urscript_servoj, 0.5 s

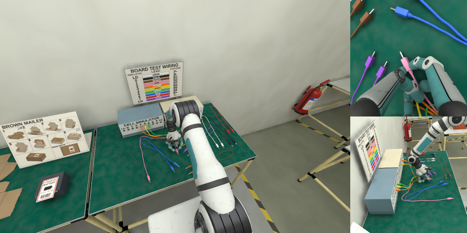R joints 3 65 75 -3 71 -4, 565 -37 863, -50 -3 -87, 86 5 -50, 39, tips 0 28 100, 11 -1 144, 16 22 109, -16 22 108, -12 -2 144. Torso joints 780. Base. Camera 22 160 1731, 69 -24 -68, -32 -95 0
servoj([0.0460, 1.1262, 1.3042, -0.0590, 1.2309, -0.0681])
rq_move(192)
set_thumb([0.000, 0.028, 0.100])
set_index([0.011, -0.001, 0.144])
set_middle([0.016, 0.022, 0.109])
set_ring([-0.016, 0.022, 0.108])
set_little([-0.012, -0.002, 0.144])
set_torso([0.780])
set_base([0.000, 0.000, 0.0000])

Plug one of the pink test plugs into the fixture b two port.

servoj([0.0536, 0.9758, 1.5396, -0.0648, 1.1457, -0.0671])
rq_move(191)
set_thumb([0.000, 0.029, 0.100])
set_index([-0.001, 0.000, 0.136])
set_little([0.000, -0.001, 0.137])
set_base([0.000, 0.000, 0.0001])
